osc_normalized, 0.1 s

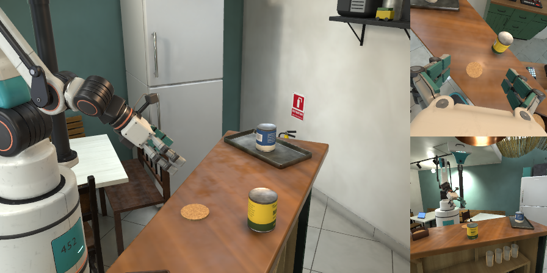R 413 111 181, 56 42 -71, 60 -80 0, 120. Camera 786 -704 594, -31 88 -37, 94 33 0

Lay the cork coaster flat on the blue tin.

[0.002, 0.002, -0.004, 0.000, 0.000, 0.000, -1.00]
